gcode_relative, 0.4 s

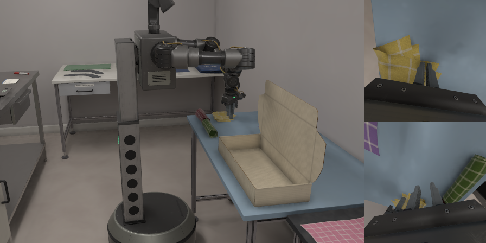R 474 -73 102, 6 14 -99, -85 -52 -12, 25. L 542 102 16, 0 0 -100, -5 -100 0, 6. Base. Camera -221 -1989 776, 20 92 -34, 98 -21 -1

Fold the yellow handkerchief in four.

T2 G91 G1 X5.6 Y-6.2 Z0.4 A0.4 B-0.3 C0.0 S26.8
